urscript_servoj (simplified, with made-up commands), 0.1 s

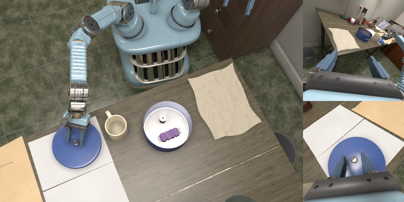R joints 30 36 38 48 123 -59 22, 709 -504 52, 63 -30 -72, -42 -91 0, 45. L joints 12 -42 -4 119 37 57 128, 330 263 185, 79 -50 -37, -44 -87 24, 94. Torso joints 240. Camera 1023 -296 1280, -32 10 -94, 22 97 3
right: servoj([0.5268, 0.6265, 0.6651, 0.8359, 2.1389, -1.0249, 0.3822])
right: rq_move(134)
left: servoj([0.2086, -0.7261, -0.0653, 2.0738, 0.6478, 1.0030, 2.2420])
left: rq_move(0)
set_torso([0.240])

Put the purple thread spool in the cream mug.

right: servoj([0.4649, 0.6068, 0.6872, 0.7455, 2.1507, -1.1319, 0.3239])
